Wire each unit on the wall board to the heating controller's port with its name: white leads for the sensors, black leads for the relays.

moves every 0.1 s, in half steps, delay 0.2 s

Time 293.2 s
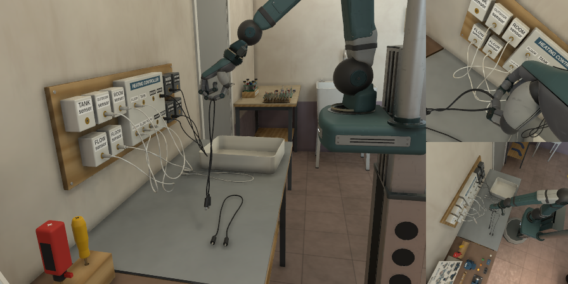C517 R496544518496599486404500527000t518539607i519552608m507545563e602447515

R500454500t500507496
R500476500t500504498i500496498
Rm500500501
Ri501496498
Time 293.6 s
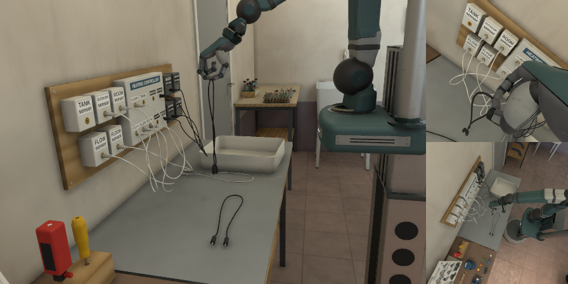C517 R496529518496599485404501528000t518539607i519552608m507545563e610447514

Rm500500502
R500500500
hold
hold
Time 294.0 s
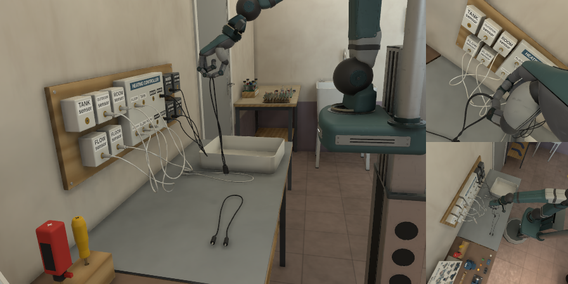C517 R496529518497599485404501528000t518539607i519552608m507544564e610447514

hold
hold
hold
hold
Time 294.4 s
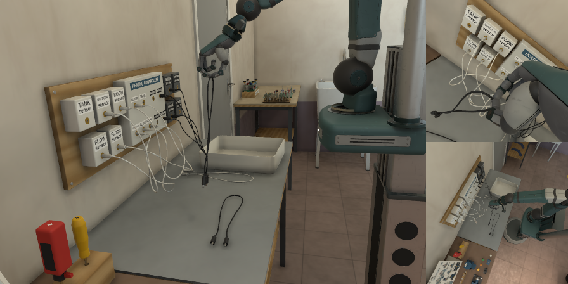C517 R496529518497599485404501528000t518539607i519552608m507545565e610447514

hold
hold
hold
hold
